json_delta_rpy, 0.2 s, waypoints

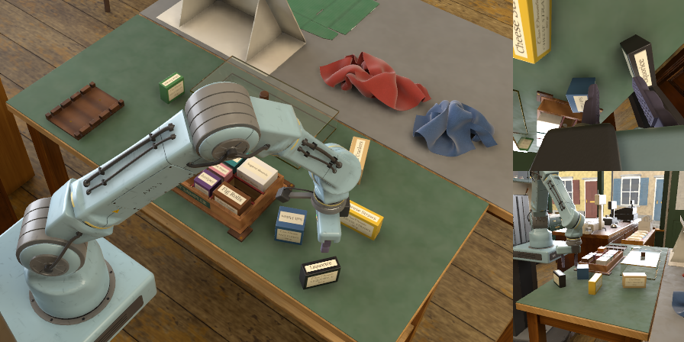R 474 -321 96, 1 0 -100, -80 -60 -1, 45. Base. Camera -266 -661 1219, 53 37 -76, 60 -80 3

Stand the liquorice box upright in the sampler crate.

{"arm": {"position": {"x": -37.3, "y": -2.7, "z": 0.0}, "rotation": {"roll": 0.0, "pitch": 0.0, "yaw": 9.0}}, "base": {"forward": 0.0, "left": -0.2, "turn_left": 0.0}}
